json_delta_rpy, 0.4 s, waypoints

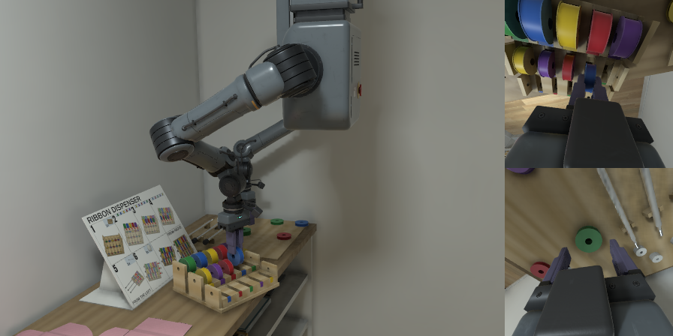R 396 -449 67, 0 0 -100, 87 -49 0, 76. L 275 3 119, 0 -1 -100, -47 -88 1, 18. Base. Camera -230 1409 677, 29 -94 -20, -96 -29 -3

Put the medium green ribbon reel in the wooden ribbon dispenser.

{"right": {"position": {"x": 0.3, "y": 0.6, "z": -8.2}, "rotation": {"roll": -0.1, "pitch": -0.1, "yaw": 0.0}}, "left": {"position": {"x": 0.1, "y": 0.0, "z": -1.8}, "grip": 0.00}}
